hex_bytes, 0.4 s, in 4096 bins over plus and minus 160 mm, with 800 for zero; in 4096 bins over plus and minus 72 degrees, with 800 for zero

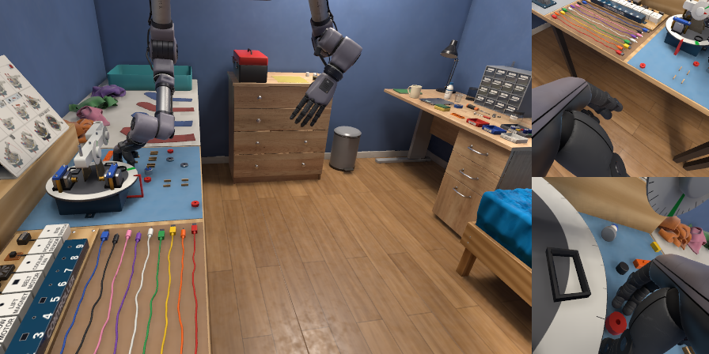R -477 552 1059, -4 100 2, -83 -4 56, 37, tips 15 21 124, 23 73 126, 5 73 125, -11 40 66, -27 37 59. L 135 300 1080, -36 81 47, 40 -32 86, 96, tips 15 12 123, 26 -105 124, 5 -106 125, -16 -106 122, -40 -102 103. Base. Camera 568, 2 46 89, 100 -5 0

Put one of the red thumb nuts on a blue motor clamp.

80180780A7FA7EF800B647FB83D7FF7F37B48008007C1800800800800800800800800800800800800800000800800800800800800800800800800800800800800800800800800
